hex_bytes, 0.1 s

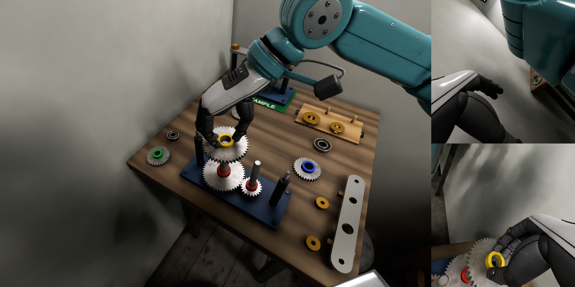R 16 279 251, 0 100 0, -99 0 -14, 23, tips 15 25 125, 25 62 126, 7 63 126. L -360 226 -131, 10 88 47, -20 48 -86, 96, tips 15 12 123, 21 -106 124, 4 -106 125. Base. Head -16 50. Camera 432, 0 76 65, 100 0 0

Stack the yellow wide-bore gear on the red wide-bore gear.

806800849800800800EB5800800800800800800800800800800800800800800800000800800800800800800800800800800800800800800
